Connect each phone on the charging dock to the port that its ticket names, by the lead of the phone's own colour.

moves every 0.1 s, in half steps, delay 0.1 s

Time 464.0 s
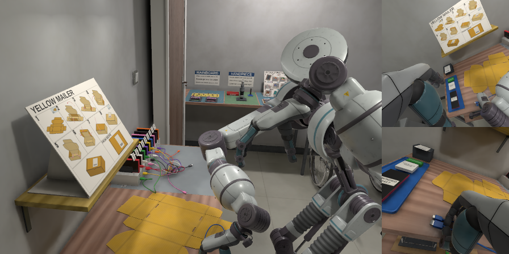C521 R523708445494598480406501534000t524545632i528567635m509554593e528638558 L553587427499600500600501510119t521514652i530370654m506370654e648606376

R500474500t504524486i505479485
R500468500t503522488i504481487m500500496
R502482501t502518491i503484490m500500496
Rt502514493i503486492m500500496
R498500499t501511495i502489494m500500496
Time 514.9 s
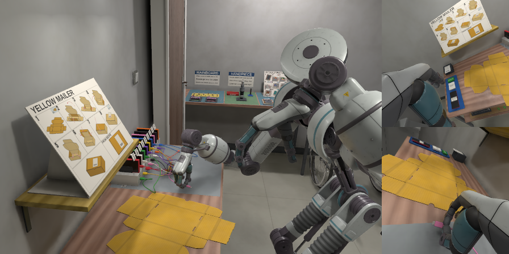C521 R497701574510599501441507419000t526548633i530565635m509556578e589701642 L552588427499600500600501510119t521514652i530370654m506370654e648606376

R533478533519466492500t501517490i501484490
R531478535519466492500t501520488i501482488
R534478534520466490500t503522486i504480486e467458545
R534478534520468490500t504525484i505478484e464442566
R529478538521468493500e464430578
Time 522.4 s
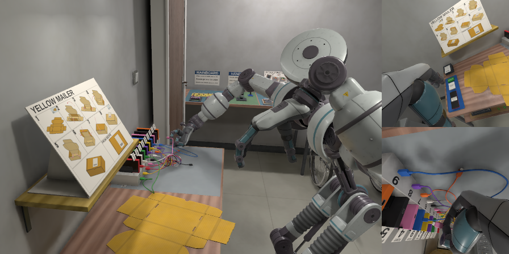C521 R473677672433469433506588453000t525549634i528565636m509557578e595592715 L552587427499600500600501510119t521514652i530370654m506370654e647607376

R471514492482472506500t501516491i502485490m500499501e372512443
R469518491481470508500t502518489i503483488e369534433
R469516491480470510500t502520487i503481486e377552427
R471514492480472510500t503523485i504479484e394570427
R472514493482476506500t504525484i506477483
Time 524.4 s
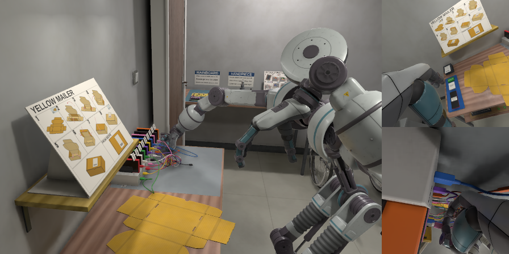C521 R460682670464446424520575438000t526549634i530565636m509556578e547612684 L553588427499600500600501510119t521514652i530370654m506370654e647607376

R492494501500498503500t501517490i501484489e473504466
R496496502e488504483
R496496502t501513492i502487491
Ri503487492
hold
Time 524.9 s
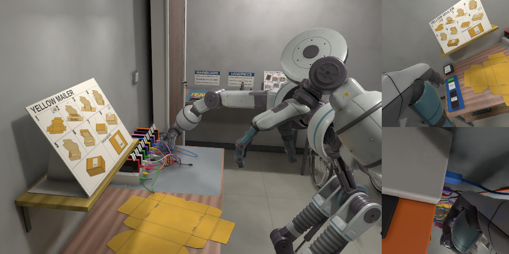C521 R459681671465446423520576438000t524549634i528565636m509556578e540613676 L553588427499600500600501510119t521514652i530370654m506370654e647607376

R497500500
hold
Rt502514492i503486491
Rt503517490i504484489
Rt502517490
R502500501503504500500t502516491i503485490
R507500498506508499500t503518489i504483488
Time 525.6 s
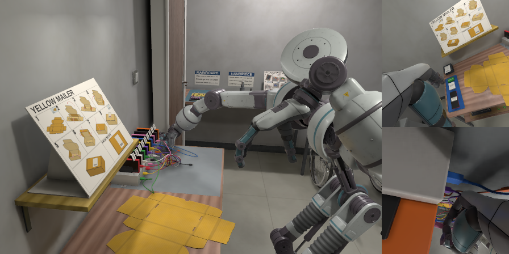C521 R458681671465446423520576438000t524549634i528565636m509556578e540614676 L552588427499600500600501510119t521514652i530370654m506370654e647607376

R511496496507512501500t503520487i504480486
R513496493507512501500t503523485i504478484e513444523
R511498493506508499500t503520487i504481486e517460524
Rt503523485i504479484e510480510
hold
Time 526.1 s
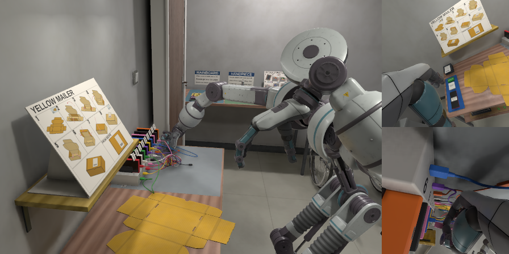C521 R461681669458450425514578440000t525549634i528565636m509556578e543602681 L552588427499600500600501510119t521514652i530370654m506370654e647607376

Rt502519489i503482488m500501499
R500500500500500500500t502515491i503486490m500501498
Rt501513492i502487492m500500499
R501498498m500500501 B500499500
R499500494 B500498500
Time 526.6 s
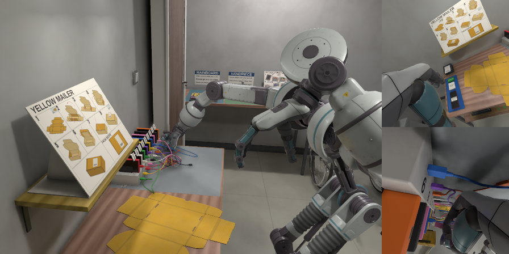C521 R461681669458450424515579440000t525549634i528565636m509557577e543601681 L552588427499600500600501510119t521514652i530370654m506370654e647607376

R499500492m500500501 B500496500
R499502489 B499494500
R498500486 B499492500
R501500483 B499491500
R500500480 B499489500
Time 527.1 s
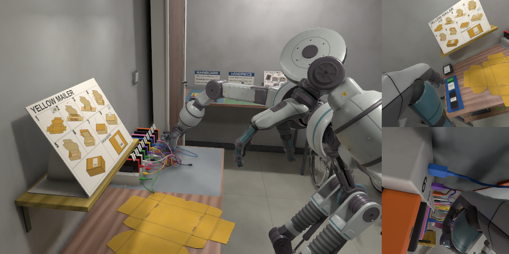C521 R460681669458450424515579440000t525549634i529565636m509556578e542600683 L552588429499600500600500510119t521514652i530370654m506370654e648607378

R498500476 B498488500
R498500473 B498487500
R499500472 B498486500
R499500469 B498484500
R497500468 B498484500
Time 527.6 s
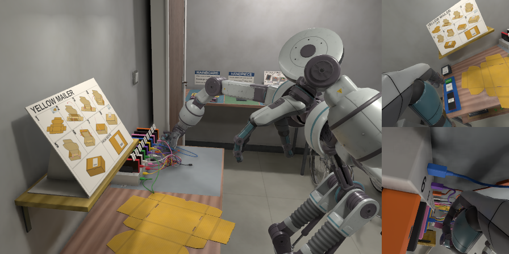C521 R461681669458450424514579440000t525549634i529565636m509556578e541597688 L553588436499600500600501510119t521514652i530370654m506370654e648607385

R499500466 B498483500
R499502466 B498483500
R500500464 B498483500
R500500467 B498483500
R499498466 B498483500
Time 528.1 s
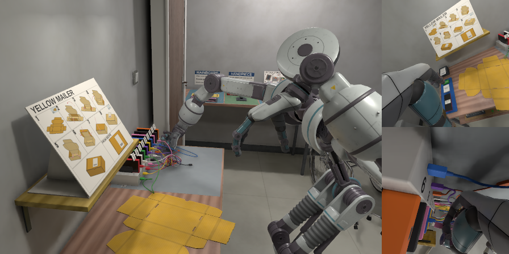C521 R461681669458450424515579440000t525549634i529565636m509556578e540593694 L553588445499600500600501510119t521514652i530370654m506370654e648607393

R500500467 B498484500
R499500469 B499484500
R499500469 B499485500
R498500470 B498486500
R499500472 B498487500
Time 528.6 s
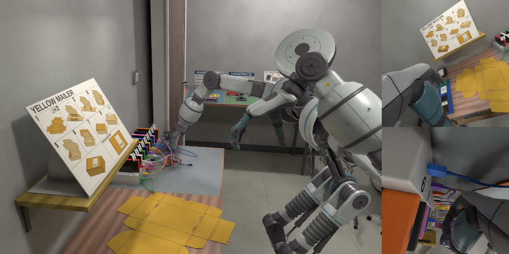C521 R460681669458450424514579440000t525549634i529565636m509556578e538590701 L553588453499600500600501510119t521514652i530370654m506370654e648607402

R501498476 B498488500
R500498480 B499489500
R499502482501500498500 B499491500
R498502483 B499492500
R499500489 B499494500
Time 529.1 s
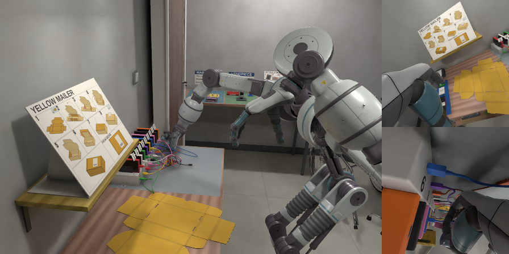C521 R461681669458450424515579440000t525549634i529565636m509556578e537588705 L553587459499600500600501510119t521514652i530370654m506370654e648607408

R501498493 B500496500
R501498496 B500498500
hold
hold
hold
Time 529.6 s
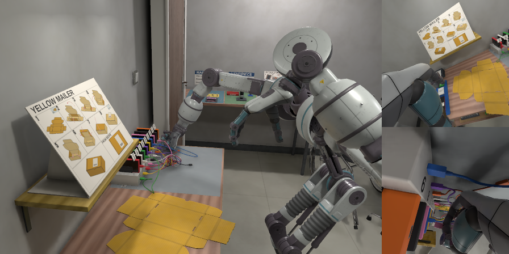C521 R461681669457451424515579440000t525549634i529565636m509556578e537588707 L553588461499600500600501510119t521514652i530370654m506370654e648607410

R500500500
hold
hold
R498502503500498500500e505506507
R493502505499496502500e504518508
R493504509499494502500e507522511
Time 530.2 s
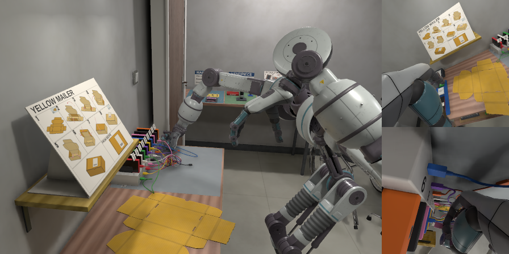C521 R460681669458451424515579440000t525549634i529565636m509556578e537588707 L553588461499600500600501510119t521514652i530370654m506370654e648607410

R491504508499494504500e504526508
R491502508
R489502504
R490502503
R490502503t501515492i502486491
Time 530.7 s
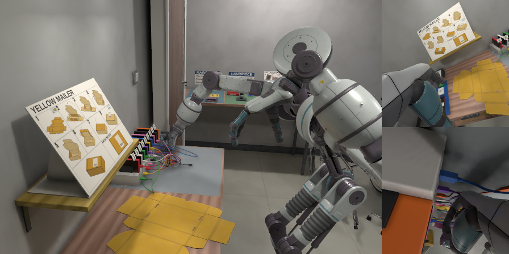C521 R458681671462449423516579440000t525549634i529565636m509556578e538593708 L553588461499600500600501510119t521514652i530370654m506370654e648607410

R489500504t502517490i503484489
R489500504t502519488i503482487
R491502505t503522486i505479485
R491502505t504524484i505478483
Rt504526482i506476481
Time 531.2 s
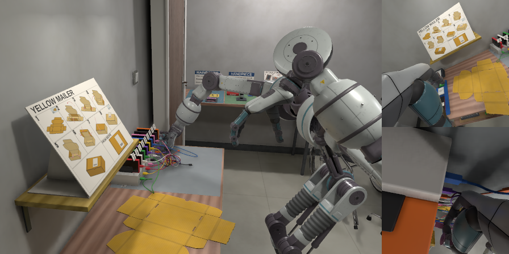C521 R457682671461449423516579440000t525549634i528565636m509556578e537594708 L553587461499600500600501510119t521514652i530370654m506370654e648607410

hold
hold
R491502505
R488504506
R484504508
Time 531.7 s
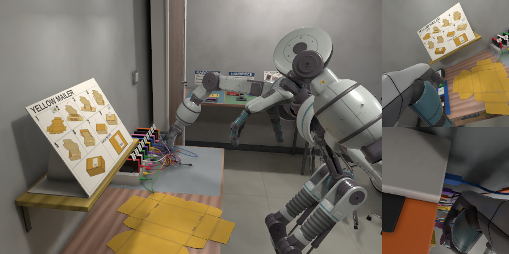C521 R457682672460449423516578440000t524550634i528565636m509556578e538594708 L554587461499600500600501510119t521514652i530370654m506370654e648607410

R479502507
R477502507
R475502506
R476502504
hold
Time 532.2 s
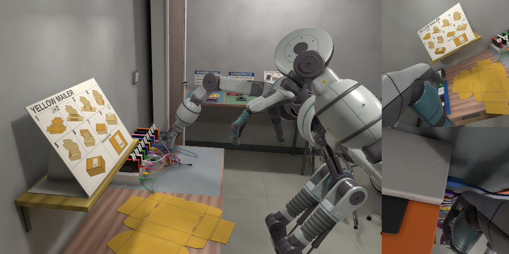C521 R455682672460449424516578440000t524550634i528565636m509556578e537596707 L554587461499600500600501510119t521514652i530370654m506370654e648607410

R482500504
hold
Ri506476482m500500501
Rt503517488i504484488m500499504
R485500503t501502496i501499496m500499507
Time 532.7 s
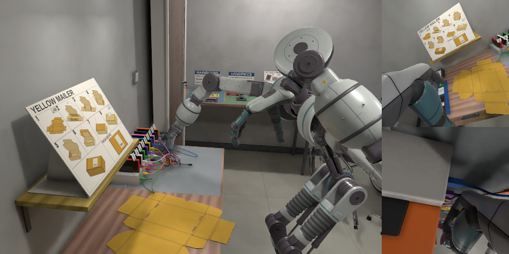C521 R455682672459450424516578440000t524550634i528565636m509556578e537596707 L554587461499600500600501510119t521514652i530370654m506370654e648607410

R488500503t500491500i499510499m500498510
R493500502t500489501i498511500m500499505
R499500502t501488501i498512501m500500507
R502498501t502490501i499508501m500500503
R503498502t502495500m500500504
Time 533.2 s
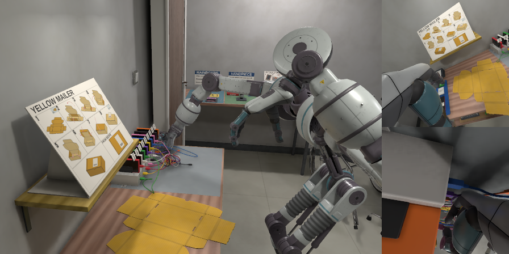C521 R455683672459450424516578440004t523541633i526577635m509554589e537595707 L553588461499600500600501510119t521514652i530370654m506370654e648607410

R503498502t501501500
R502500507506500502500t500503500i500499500
R503500510510506500500
R505498517517514498500i500498500
R507498521521520496500i500498500
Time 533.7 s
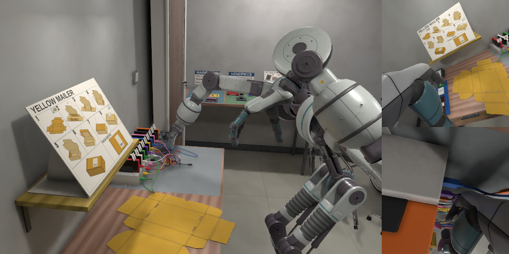C521 R456683673458452423515580442008t525539633i526580636m509554593e538593709 L553588461499600500600501510119t521514652i530370654m506370654e648607410

R510496523525524494500i500498500
R511496521526526493500i500498500
R512488517527528491500
R513482513526528490500
R514472511524528486500
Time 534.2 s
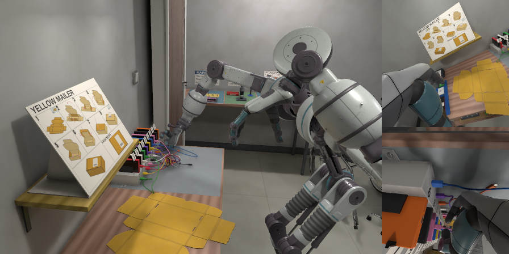C521 R458683679439470426508590457006t524539633i526578636m509554593e545574714 L553588461499600500600501510119t521514652i530370654m506370654e648607410

R517468508522528484500e549410513
R519466505522526484500e558420520
R523470500521526483500e556424513
R531476493519526479500e546426500
R537482486516528477500e546436503
